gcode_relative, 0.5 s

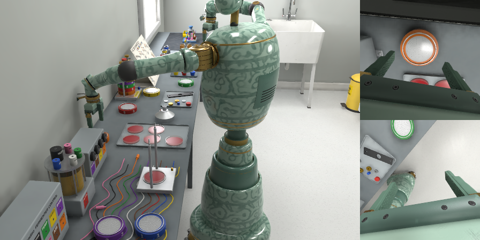R 522 -403 320, 1 1 -100, 7 -100 -1, 105. L 474 537 96, -3 0 -100, 49 -87 -2, 105. Base. Camera -940 1411 920, 62 -65 -45, -73 -69 -1

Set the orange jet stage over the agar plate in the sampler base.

T2 G91 G1 X-0.3 Y0.7 Z-11.5 A-0.1 B0.2 C0.0 S105.2
